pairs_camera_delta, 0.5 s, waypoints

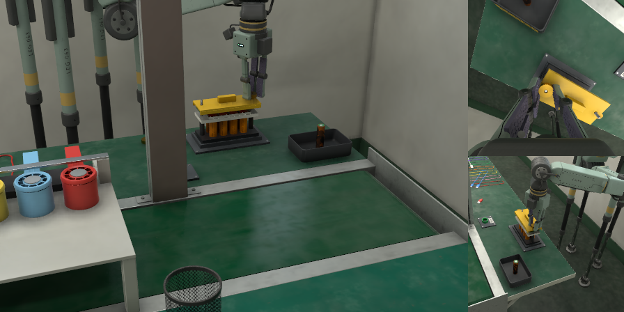R 43 -159 1451, -1 89 45, -66 33 -67, 23. Camera 633, 1 -89 -45

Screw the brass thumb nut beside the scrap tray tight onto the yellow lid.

position x=-1 y=+0 z=+0 rotation rx=-0.3 ry=+33.1 rz=+16.7 grip=+15
